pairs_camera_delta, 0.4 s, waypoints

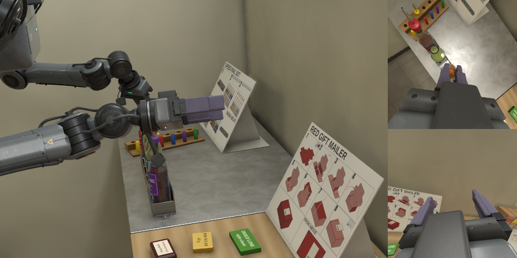R 47 -41 1122, 99 -13 0, -2 -16 -99, 94. L -153 -68 1884, 38 64 67, 81 12 -57, 17. Base. Camera 788, -9 -94 -32

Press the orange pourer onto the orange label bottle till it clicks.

R: position x=+0 y=+0 z=+0 rotation rx=+0.4 ry=-0.1 rz=+0.2 | L: position x=-1 y=-16 z=-5 rotation rx=-0.2 ry=-0.4 rz=-0.3 grip=+8 | base forward=+0 left=+0 turn_left=+0.0
